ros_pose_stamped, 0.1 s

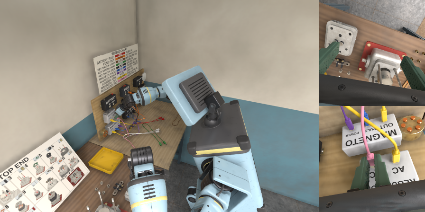R 752 -191 161, 57 -5 -82, 10 99 1, 11. L 339 335 229, 0 0 -100, -1 100 0, 110. Base. Camera 194 680 870, 22 -83 -52, -96 -28 4
right_pose: {position: {x: 0.7523, y: -0.1905, z: 0.1610}, orientation: {x: 0.049, y: 0.952, z: -0.013, w: 0.302}}
right_gripper: {position: 0.0108}
left_pose: {position: {x: 0.3393, y: 0.3354, z: 0.2290}, orientation: {x: -0.004, y: 1.000, z: 0.002, w: 0.001}}
left_gripper: {position: 0.1100}
base: {forward: 0.0000, left: 0.0000, turn_left: 0.000}

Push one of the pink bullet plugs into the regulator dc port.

right_pose: {position: {x: 0.7608, y: -0.1908, z: 0.1609}, orientation: {x: 0.048, y: 0.951, z: -0.014, w: 0.306}}
right_gripper: {position: 0.0000}
left_pose: {position: {x: 0.3398, y: 0.3355, z: 0.2288}, orientation: {x: -0.004, y: 1.000, z: 0.002, w: 0.000}}
base: {forward: -0.0001, left: 0.0000, turn_left: 0.000}
